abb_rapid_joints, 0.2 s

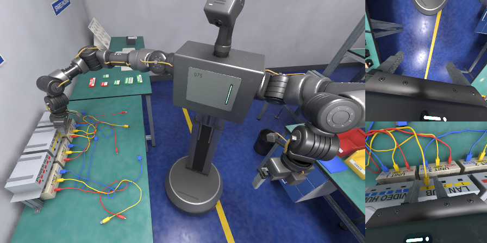R joints 28 85 -39 81 -68 -13 133, 384 -726 161, 15 -19 -97, 77 63 -1, 36. L joints 133 44 -117 133 -73 24 -156, 401 292 382, 0 0 -100, -49 87 0, 110. Torso joints 858. Camera 735 77 883, -67 -22 -71, -35 93 5
T_ROB_R: MoveAbsJ [27.8,84.9,-39.0,81.4,-68.5,-12.8,133.3], vmax, fine, tool0;
T_ROB_R: g_MoveTo 35.7;
T_ROB_L: MoveAbsJ [132.9,44.3,-117.4,132.8,-72.9,24.5,-156.0], vmax, fine, tool0;
T_ROB_L: g_MoveTo 110.0;
Set_torso [857.6];

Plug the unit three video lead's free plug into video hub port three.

T_ROB_R: MoveAbsJ [22.4,90.9,-42.0,88.5,-57.5,-8.4,120.9], vmax, fine, tool0;
